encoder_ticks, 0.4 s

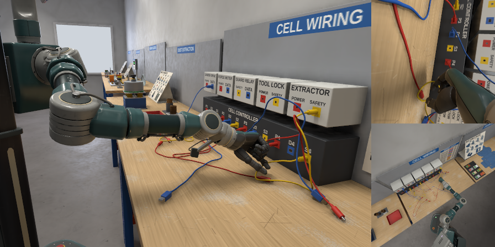R joints 113 133 -116 92 -136 25 150, 201 -786 38, -5 -79 -61, 100 -8 1, 10, tips 15 29 124, 15 65 126, 7 43 74, -10 41 66, -22 39 60. Torso joints 612. Base. Camera -483 -870 339, 86 43 -25, 45 -89 1
3338,3561,730,3095,498,2334,3756,10,15,29,124,15,65,126,7,43,74,-10,41,66,-22,39,60,612,0,0,2048

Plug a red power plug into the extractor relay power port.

3387,3574,697,3076,488,2325,3727,10,16,29,124,15,65,125,7,43,74,-10,40,66,-21,39,60,613,0,0,2048
